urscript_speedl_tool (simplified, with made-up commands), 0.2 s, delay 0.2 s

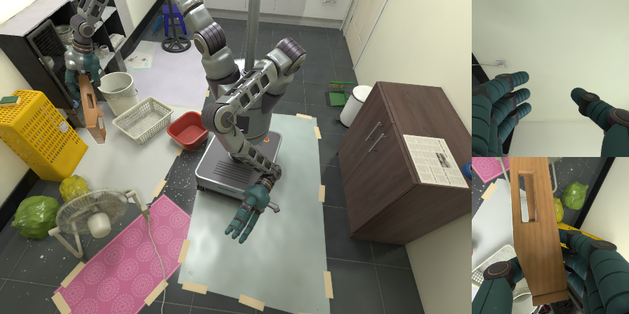R -814 883 1085, -36 91 -18, -86 -40 -33, 3, tips 0 -18 232, 37 13 234, 0 14 234, -37 14 234. L 37 1025 367, -52 -1 -85, 1 -100 0, 84, tips 0 57 232, 37 -54 235, 0 -55 235, -37 -55 235. Camera 1772, 3 81 59, 100 -3 0

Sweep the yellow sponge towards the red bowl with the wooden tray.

right: speedl(in_tool([-0.024, -0.004, 0.033, -0.13, 0.01, -0.06]), a=5)
right: rq_move(255)
right: set_thumb([0.000, 0.000, 0.000])
right: set_index([0.000, 0.000, 0.000])
right: set_middle([0.000, 0.000, 0.000])
right: set_ring([0.000, 0.000, 0.000])
left: speedl(in_tool([0.000, 0.001, -0.001, 0.00, 0.00, 0.00]), a=5)
left: rq_move(148)
left: set_thumb([0.000, 0.000, 0.000])
left: set_index([0.000, 0.000, 0.000])
left: set_middle([0.000, 0.000, 0.000])
left: set_ring([0.000, 0.000, 0.000])
